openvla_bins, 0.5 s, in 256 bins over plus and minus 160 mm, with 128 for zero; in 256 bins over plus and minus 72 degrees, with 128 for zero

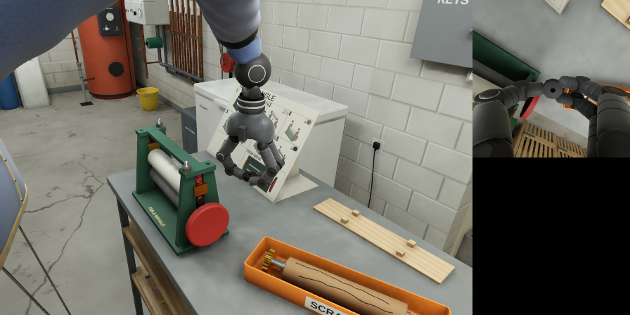R 30 54 812, -1 89 46, 90 21 -37, 20, tips 0 -23 157, 15 21 160, -15 18 159. Camera 581, 2 -89 -45

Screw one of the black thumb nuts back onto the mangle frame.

68 70 75 128 102 114 9 128 129 128 128 126 128 128 126 128
